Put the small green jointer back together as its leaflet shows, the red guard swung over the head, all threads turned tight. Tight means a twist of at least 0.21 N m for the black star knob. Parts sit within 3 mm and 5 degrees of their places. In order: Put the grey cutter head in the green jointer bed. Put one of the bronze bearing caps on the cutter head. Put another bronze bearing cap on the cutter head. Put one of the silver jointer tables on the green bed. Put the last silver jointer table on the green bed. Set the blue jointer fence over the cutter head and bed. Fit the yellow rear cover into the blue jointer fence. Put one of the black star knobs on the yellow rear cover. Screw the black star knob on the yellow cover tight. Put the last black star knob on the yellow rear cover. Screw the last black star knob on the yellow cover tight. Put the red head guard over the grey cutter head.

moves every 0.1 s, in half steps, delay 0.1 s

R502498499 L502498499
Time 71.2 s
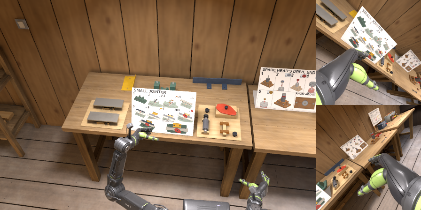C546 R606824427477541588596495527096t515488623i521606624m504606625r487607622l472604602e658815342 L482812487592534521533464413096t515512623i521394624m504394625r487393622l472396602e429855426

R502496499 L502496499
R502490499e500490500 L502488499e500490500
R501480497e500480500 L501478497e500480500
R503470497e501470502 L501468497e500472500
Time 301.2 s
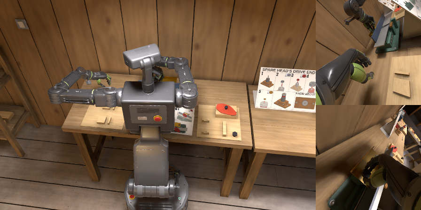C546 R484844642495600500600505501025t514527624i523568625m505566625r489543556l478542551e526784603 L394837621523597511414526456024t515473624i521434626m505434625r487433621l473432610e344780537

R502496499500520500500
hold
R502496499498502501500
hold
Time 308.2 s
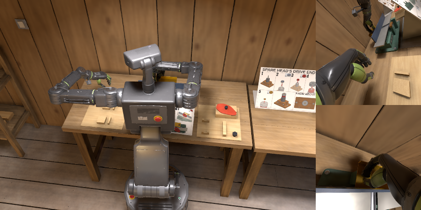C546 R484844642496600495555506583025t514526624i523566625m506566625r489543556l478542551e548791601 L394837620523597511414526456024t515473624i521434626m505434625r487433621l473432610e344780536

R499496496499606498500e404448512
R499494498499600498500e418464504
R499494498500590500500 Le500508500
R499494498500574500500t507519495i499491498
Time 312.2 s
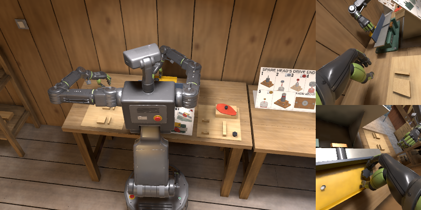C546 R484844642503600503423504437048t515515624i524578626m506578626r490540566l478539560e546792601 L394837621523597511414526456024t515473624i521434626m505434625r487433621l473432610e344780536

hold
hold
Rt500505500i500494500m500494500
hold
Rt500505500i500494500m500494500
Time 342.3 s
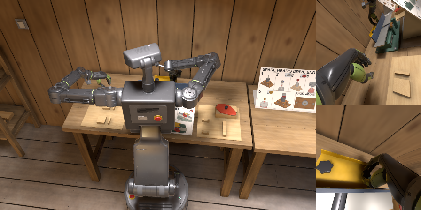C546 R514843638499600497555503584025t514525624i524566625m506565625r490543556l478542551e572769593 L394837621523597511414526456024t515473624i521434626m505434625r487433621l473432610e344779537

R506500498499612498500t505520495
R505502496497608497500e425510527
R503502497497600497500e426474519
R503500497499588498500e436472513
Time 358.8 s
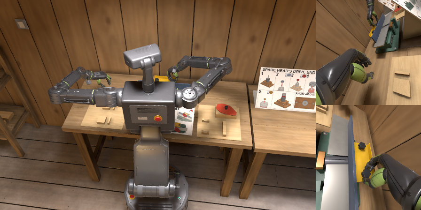C546 R514843638504600495433506574025t516526624i524566625m507566625r490542556l478542551e588771580 L394838621523597511414526456024t515473624i521434626m505434625r487433621l473432610e344780537

R504494499502572499500
R504494499500582500500
R504496499500592500500
R504496499500602500500
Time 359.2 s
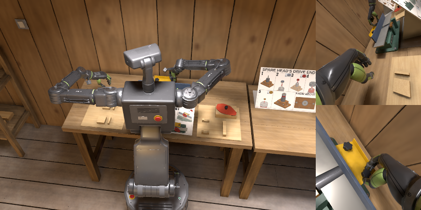C546 R514843638501600494477506597025t516526624i524567625m507566625r490542556l478542551e586773583 L394837621523597511414526456024t515473624i521434626m505434625r487433621l473432610e344780536

R504494499500608500500e427506552
R504494499499612498500
R501494497499614498500e415510548
R501494497499614498500e417508541
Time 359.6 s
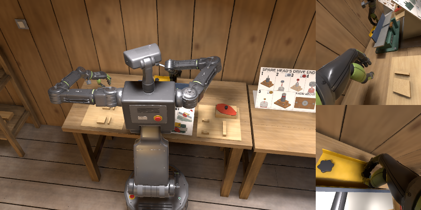C546 R514843638497600495554506584025t516526624i524566625m507566625r490542556l478542551e572775593 L394837621523597511414526456024t515473624i521434626m505434625r487433621l473432610e344780536

R501494496499614498500e418486532 Le501500502
R501496496500606500500e423460524
R501494496500594500500e431458516
R501494496498578501500e447472511
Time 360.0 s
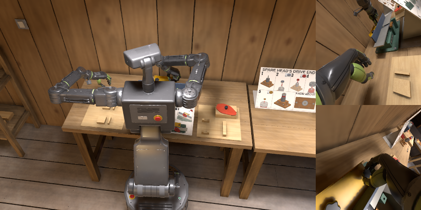C546 R514844638495600499599505516025t515526624i524566625m506566625r490542556l478542551e555773600 L394838621523597511414526456024t515473624i521434626m505434625r487433621l473432610e344780536

R501494497498560501500
R501494497500534500500
R501494496500512500500t504518495r499501500
hold
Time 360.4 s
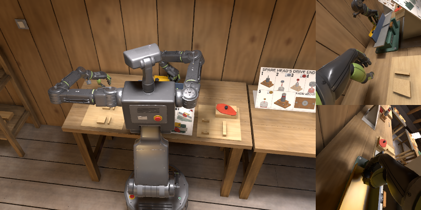C546 R514843638495600501596505471025t515526624i524566625m506566625r490542556l478542551e548770602 L394837621523597511414526456024t515473624i521434626m505434625r487433621l473432610e344780536

R501494497
Rt502514496i499492498m499493498
Rt500505499i499497499m500497499
R501494497501498502500t500499500i500501500m500501500
R501494497501494502500t500497500i500503500m501503500
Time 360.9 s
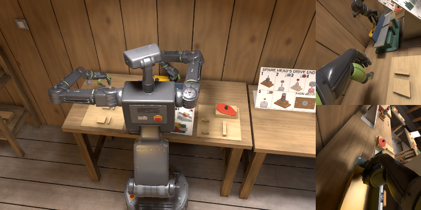C546 R513843638495600501595505470025t516526624i524567625m506567625r489543556l478542551e548770602 L394837621523597511414526456024t515473624i521434626m505434625r487433621l473432610e344780536

R501494497500488500500t500495500i500504500m500505500
R502496499500474500500t499490500i500510500m500510500r500500502l500499501
R502496499500456500500t499492500i499508500r501497504l501498505e511480494
R504494499500434500500r501496505l500499504
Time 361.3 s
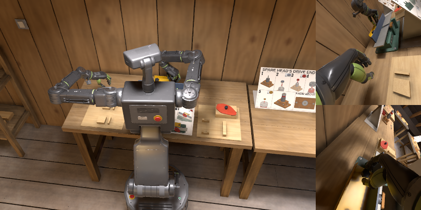C546 R513843638495600501598505481037t516521624i524573626m506573626r489543557l478541551e549769601 L394837621523597511414526456024t515473624i521434626m505434625r487433621l473432610e344780536

R504494499500416500500m500501500r500498506l501499503
R504494499500402500500l501498503e544470482
R504494499501394502500r500501503l501498503
R504496499501390502500r500500502
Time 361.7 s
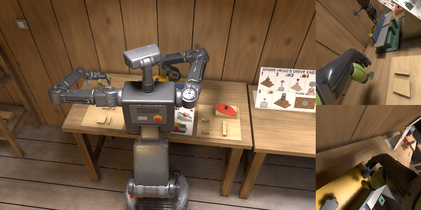C546 R513842638495600497591505541047t515516624i523578625m506578626r490540563l479539556e556763598 L394837621523597511414526456024t515473624i521434626m505434625r487433621l473432610e344780536

R502498499500390500500r500500502e572484463
R501498497500390500500l500501501
R501498497500390500500e575496454
R501500497501396502500l500501501
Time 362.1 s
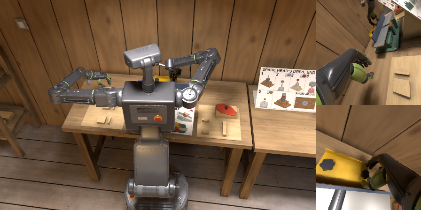C546 R513841638500600494519506598047t515516624i523578625m506578626r490540566l479538558e576760588 L394837621523597511414526456024t515473624i521434626m505434625r487433621l473432610e344780536

R501500497501404502500e548494463
R504498499499416503500l500500501e522484477
R502498499499432503500
R502498499501442502500
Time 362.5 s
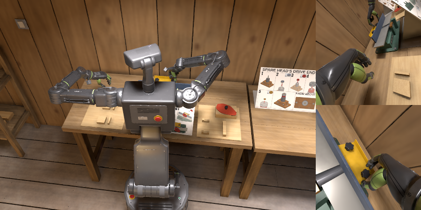C546 R514842638503600495457506590047t515516624i523578625m506578626r490540566l479539559e582758583 L394837621523597511414526456024t515473624i521434626m505434625r487433621l473432610e344780537

R502498499501444502500
R503496501501444502500e522552496
R502498499501440502500e525586499
R503500497500438500500e514586503
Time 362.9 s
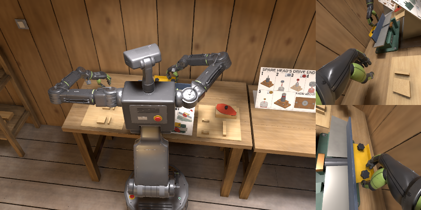C546 R513841638504600497423505563047t515516624i523578625m506578626r490540566l478539560e585763581 L394837621523597511414526456024t515473624i521434626m505434625r487433621l473432610e344780537

R503500497500436500500e499568509
R503500497500426500500
R501498497502412499500
R501500497503402501500
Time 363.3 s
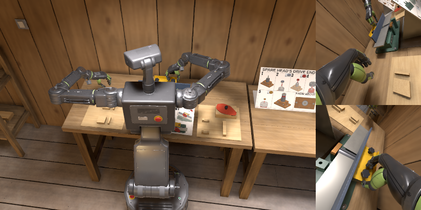C546 R514842638506600498402506518047t515515624i523578625m506578626r490540566l478539560e586778583 L395837621523597511414526456024t515473624i521434626m505434625r487433621l473432610e344781536

R504504499500394500500e430520549
R504506499500394500500
R503508497500402500500e420506544
R503506497501418497500e429500534
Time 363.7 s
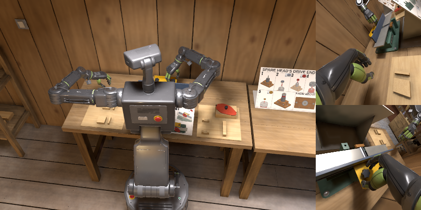C546 R514843638504600503417505444047t515515624i523578625m506578626r490540566l478539560e572783593 L394837621523597511414526456024t515473624i521434626m505434625r487433621l473432610e344780536

R504502499501440497500
R505504496499462498500
R504502494501482497500
Rm501504500
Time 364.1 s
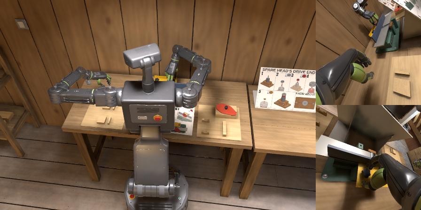C546 R514843639501600504452504412045t515516624i523577625m505575625r490540566l478539560e561784598 L394838621523597511414526456024t515473624i521434626m505434625r487433621l473432610e344780536

Ri501500500
Rm502505500
Rm502506500
Rm502507500
Ri500501500m502508500
hold
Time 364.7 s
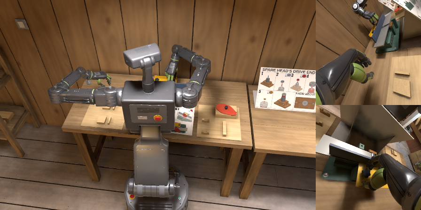C546 R514843639502600504453504412045t515515624i524578625m506574624r490540566l478539560e560784599 L394837621523597511414526456024t515473624i521434626m505434625r487433621l473432610e344780536

Rt500505500i500495500m501499501
Rm501498501
Rt500505500i500495500m500497501
Rt500504500i500495500m500496500
Rt500504500i500495500m500496500
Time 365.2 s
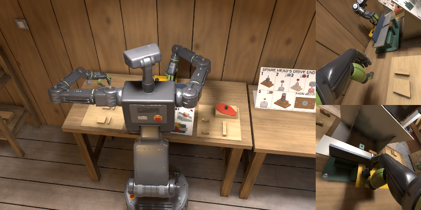C546 R514843638502600504454504411037t515520624i524573625m506571625r490540566l478539560e561784598 L394837620523597511414526456024t515473624i521434626m505434625r487433621l473432610e344780536

Rt500504500i500495500m501496500
Rt500504500i500495500m501501500
R504500499t500504500i500495500m500501500
Rt500501500i499499500m500499500
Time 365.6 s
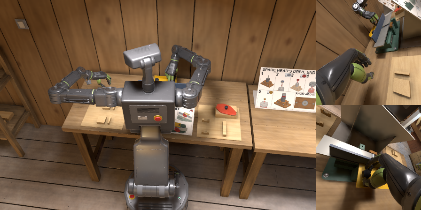C546 R514844638502600504454505411028t515524624i524568626m506568625r490540566l478539560e561784598 L394837621523597511414526456024t515473624i521434626m505434625r487433621l473432610e344780536

Rt500507498i499496498m500495499r500500499l501500499
Rt501514496i498492497m500492497r500500497l501500497
Rt501518495i499490497m500491497
R504500499500506500500t501511498i499494499m500494498r500500497l501500497
R502498499500526500500r500500497l501501497
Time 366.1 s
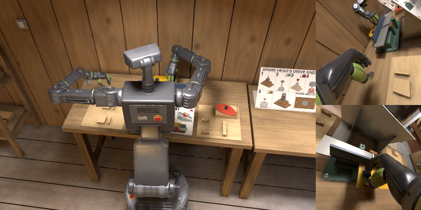C546 R514844638503600504454505412026t515526624i524566625m506567625r490540563l479539557e561784598 L394837621523597511414526456024t515473624i521434626m505434625r487433621l473432610e344780536

R502498499502548499500t501512497i499493498m500493498e535498485
R502498499503568501500t501514496i499492497m500491497r500500497l500500498
R502498499501586502500t501516496i498491498r500500497l500500498e568498465
R502498499500600500500i498491498m499490497l500500498
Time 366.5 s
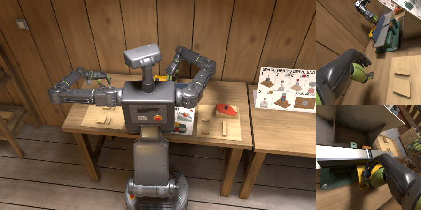C546 R514844638504600503422506438026t515526624i524566625m507568625r490540560l479539554e568784595 L394837621523597511414526456024t515473624i521434626m505434625r487433621l473432610e344780537

R501496502500608500500r500501498l500501498e572484452
R501496502503604501500t502515496r500501498
R503496501503596501500e548462461 Le501502502
R503496501501584502500
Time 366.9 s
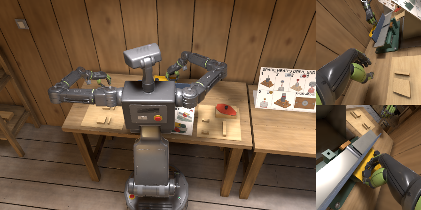C546 R514844638506600499401506510025t516526624i524567625m506567625r490541557l479540552e583781585 L394837620523597511414526456024t515473624i521434626m505434625r487433621l473432610e344779537

R503496501501574502500m500491497r499501499l500501499e518458481
R503496501503568501500
R503496501502564499500
R502496499500564500500t499516495r500502499l500501500e501488497
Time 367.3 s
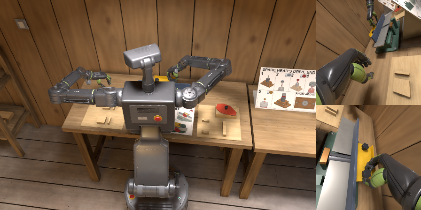C546 R514844638504600497421505561025t517526624i524567625m506567625r490541556l478541551e588772581 L394837621523597511414526456024t515473624i521434626m505434625r487433621l473432610e344780537

R502496499500566500500
R504496501500568500500t499515496i499492498m500492497
R504496501500576500500t500511497i499494498m500494498
R504496499500588500500t500513497i499493498m500493498
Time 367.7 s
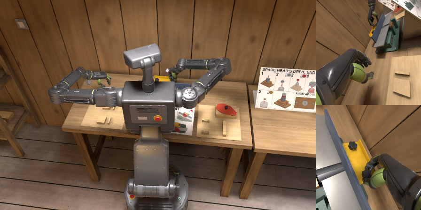C546 R513844638502600495460506592026t516526624i524566625m506567625r490543556l478542551e587770581 L394837621523597511414526456024t515473624i521434626m505434625r487433621l473432610e344780537

R504496499501596497500t500515496i498492498m499492497
R504496499499604498500t500516496m499491497e435502549
R504496499500610500500t500518495i498490498m499490497
R504496499500612500500m500490497e422510548
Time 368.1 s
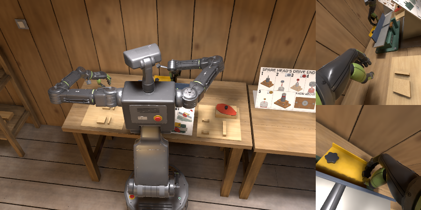C546 R513844638498600494534506594026t515526624i524566625m506567625r490543556l478542551e578772589 L394837621523597511414526456024t515473624i521434626m505434625r487433621l473432610e344780536

R503496497499614498500
R503496497499614498500e419512536
R502496495499608498500e421490529
R502496493499598498500e428466520
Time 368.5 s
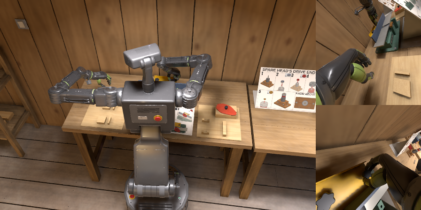C546 R513844639495600498593506535025t514526624i524565626m506567625r490543556l478542551e561775598 L394838621523597511414526456024t515473624i521434626m505434625r487433621l473432610e344780537

R501496496500586500500e437466514
R501494496501570502500
R499494496501550502500
R499496496500524500500
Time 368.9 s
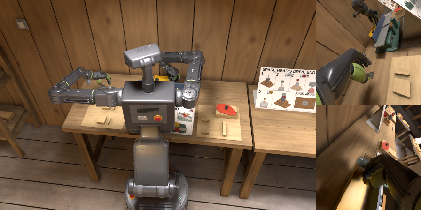C546 R514844638495600501597505476025t514526624i524566626m506567626r490543556l478542551e549770601 L394837621523597511414526456024t515473624i521434626m505434625r487433621l473432610e344780536

hold
hold
Rt501511498i499494499m500493498
R499496496501496502500t500502500i500499500m500499500
R499494498501492502500t500498500i500502500m500502500
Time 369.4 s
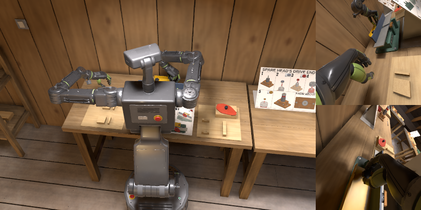C546 R514844638496600501595504469026t514526624i524566626m506567626r490543556l478542551e548772602 L394837621523597511414526456024t515473624i521434626m505434625r487433621l473432610e344780536

R501496497499484503500t500496500i500503500m500503500
R501496497499470503500t500492500i499509499m500507499r500499501l500499501e506488498
R502496499501454502500t500491500i499512499m500510499r500499502l500500503
R504494499501432502500t500494500i499509499m500507499r500498506l500499504
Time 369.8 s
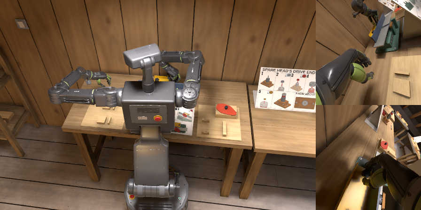C546 R513843638495600500598505481034t515522624i524571626m506571626r490543556l478542551e549770601 L394837620523597511414526456024t515473624i521434626m505434625r487433621l473432610e344780536

R506492498501414502500i500503500r500499504l501498506e538472486
R504494499500400500500r500499506e546468481
R504494499500392500500i500498500r500499505l500499502
R501496497500390500500i500499500l500500502e567482469
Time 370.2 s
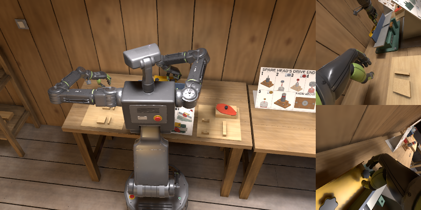C546 R513842638495600497590505543048t514516624i523579626m506578625r490541562l478540557e557764598 L394837621523597511414526456024t515473624i521434626m505434625r487433621l473432610e344780536

R501498497501390502500r500500502
R501498497501390502500r500500501e575490456
R501498497501390502500
R501498497500394500500l501499501e563498456
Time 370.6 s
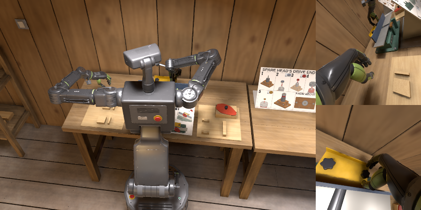C546 R513842638499600494528506596047t514516624i523578626m506578625r490540566l478540559e573761590 L394837621523597511414526456024t515473624i521434626m505434625r487433621l473432610e344780536

R504498499501400502500e541492466
R502498499499416503500e523482477
R502498499501434502500
R502498499501442502500
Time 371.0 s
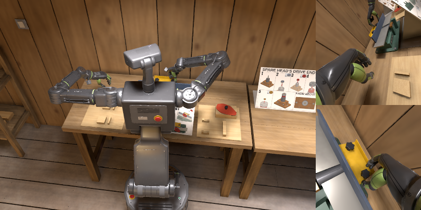C546 R514842638503600495455506589047t514516624i523578626m506578625r490540566l479539560e583759583 L394837621523597511414526456024t515473624i521434626m505434625r487433621l473432610e344780537

R502498499501444502500e517528494
R502498499501442502500e524562496
R504498499500438500500e521580499
R504498499500436500500e508584505
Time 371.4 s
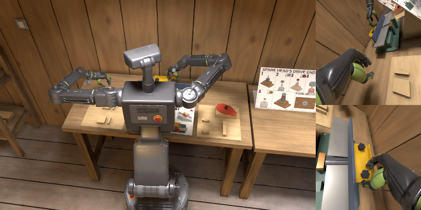C546 R513842638504600497421506561047t514516624i523578626m506578625r490540566l479539560e586765581 L394837621523597511414526456024t515473624i521434626m505434625r487433621l473432610e344780536

R503500497501434502500
R503500497500422500500
R501498497502410499500
R501502497500400500500
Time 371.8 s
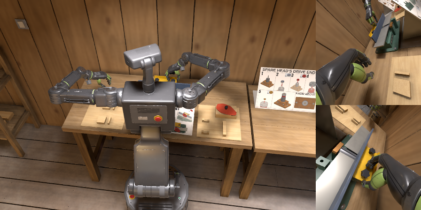C546 R514842638506600499401506513047t514516624i523578626m506578625r490540566l479539560e585779584 L395837621523597511414526456024t515473624i521434626m505434625r487433621l473432610e344780536

R503506497500394500500e427520550
R501506497500396500500
R501506497500404500500e423502539
R503506497502424499500
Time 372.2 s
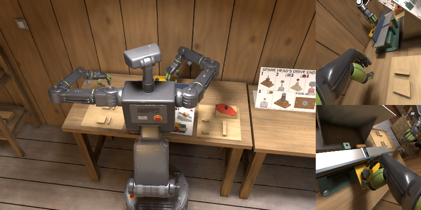C546 R514843638504600503420505440047t514516624i523578626m506578625r490540566l479539560e571784594 L394837621523597511414526456024t515473624i521434626m505434625r487433621l473432610e344780536

R506502498502446499500
R507502495501468497500
hold
hold
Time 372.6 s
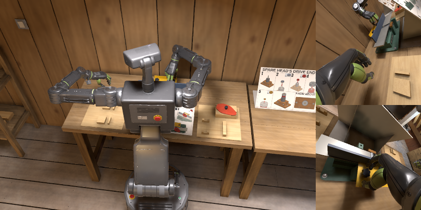C546 R514844639501600504452504412045t514516624i523578626m505575625r490540566l479539560e561784598 L394838621523597511414526456024t515473624i521434626m505434625r487433621l473432610e344780536

Rm502505501
R504502492m502506501
hold
Rm502507501
Rm503507501
Rt501505500i500495500m501497501
Rm501496500
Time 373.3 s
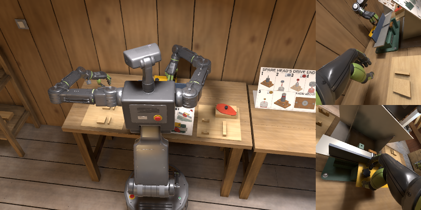C546 R514844639501600504452504412045t514516624i523578626m506575625r490540566l479539560e561784598 L394837621523597511414526456024t515473624i521434626m505434625r487433621l473432610e344780536

Rt500505500i500495500m500495500
Rt500504500i500494500m500495500
Rt500504500i500494500m500495500
Rt500504500i500494500m500495500
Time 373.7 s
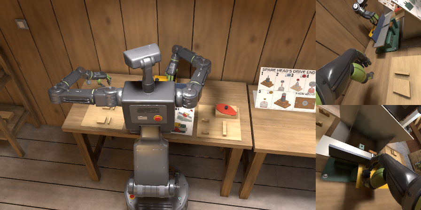C546 R514844638502600504453504412032t515522624i523570626m506568625r490540566l479539560e561784598 L394837620523597511414526456024t515473624i521434626m505434625r487433621l473432610e344780536

Rt500504500i500494500m500501500
Rt500499500i500494500
Rt500502499i500498499m500498499
Rt500509498i499495498m500493498r500500499l500500499
